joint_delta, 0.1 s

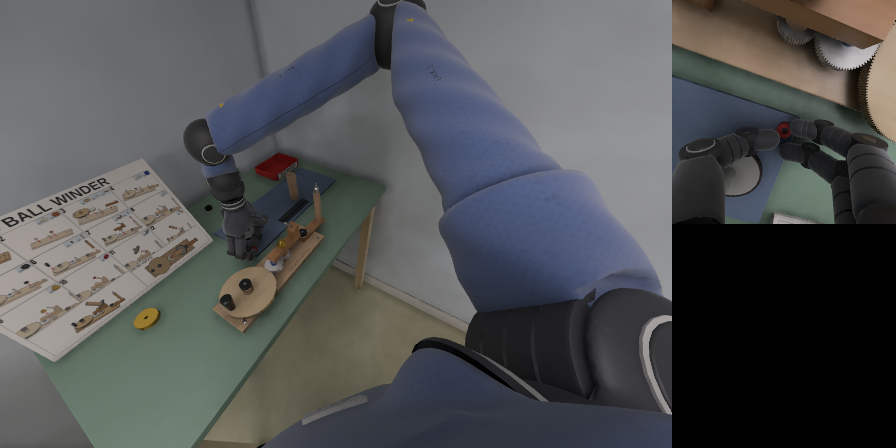R joints 111 20 -115 115 -66 11 44, 654 -6 16, -1 1 -100, -74 67 1, 5, tips 0 -17 158, 15 16 160, -15 5 159. Torso joints 588. Base. Camera 130 -41 577, 63 -32 -70, -45 -89 0

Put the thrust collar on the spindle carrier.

R509500505501492514496495t500503499i500496498m500500500
